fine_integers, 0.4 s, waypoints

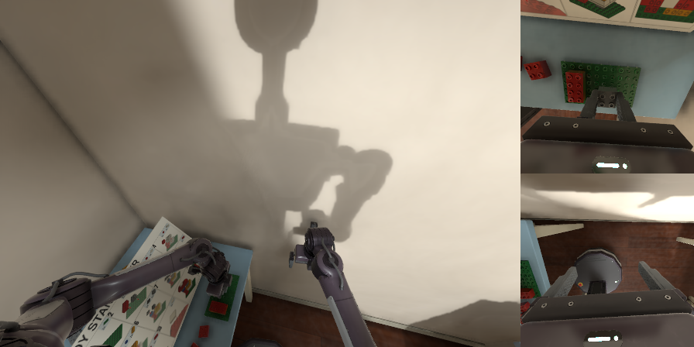R 421 -139 147, 0 0 -100, 0 -100 0, 110. L 345 181 55, 0 0 -100, 100 -9 0, 31. Base. Camera 137 10 872, 73 8 -68, 10 -99 0
42082,-13908,14733,31405,-1,-33,11000,34484,18084,5550,-23202,-21113,8,3052,0,0,0

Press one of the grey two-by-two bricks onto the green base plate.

42064,-13851,14758,31415,-1,-16,11000,34540,18314,3905,-23206,-21110,8,1847,-27,-20,0
